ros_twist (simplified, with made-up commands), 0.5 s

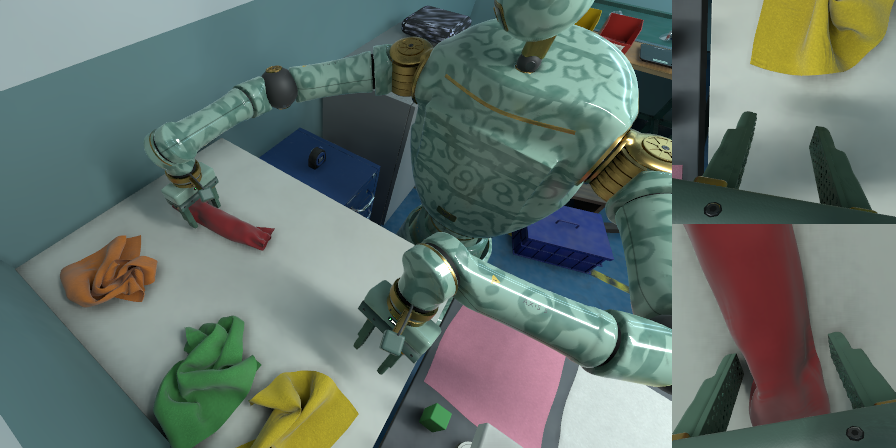R 635 -422 802, -1 0 -100, 97 24 -1, 68. L 607 102 872, 42 -2 -91, -2 -100 1, 43. Base. Camera 761 140 1405, -45 -41 -79, -71 71 4

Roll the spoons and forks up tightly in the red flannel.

right_twist: {linear: {x: -0.014, y: 0.033, z: 0.116}, angular: {x: 0.00, y: 0.00, z: 0.00}}
right_gripper: {position: 0.079}
left_twist: {linear: {x: 0.000, y: 0.000, z: 0.000}, angular: {x: 0.00, y: 0.00, z: 0.00}}
left_gripper: {position: 0.043}
cmd_vel: {linear: {x: 0.000, y: 0.000}, angular: {z: 0.000}}
